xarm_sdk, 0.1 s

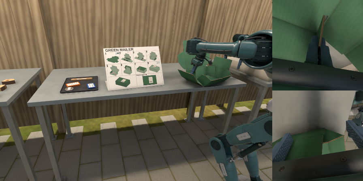R 397 -174 123, 1 0 -100, -100 1 -1, 109. L 519 116 66, 24 15 -96, -27 96 8, 3. Base. Camera -339 1105 475, 79 -44 -42, -48 -87 1
right.set_servo_cartesian([397.1, -173.7, 122.5, -179.4, 0.3, -90.6])
right.set_gripper_position(844)
left.set_servo_cartesian([519.5, 116.3, 66.1, 175.1, 15.7, -165.9])
left.set_gripper_position(20)
base.move(0.0, 0.0, 0.0)

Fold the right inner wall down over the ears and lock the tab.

right.set_servo_cartesian([398.0, -153.1, 124.5, -179.5, 0.2, -90.5])
left.set_servo_cartesian([508.9, 116.5, 52.9, 178.4, 24.2, -165.3])
left.set_gripper_position(24)
base.move(0.1, 0.1, 0.0)
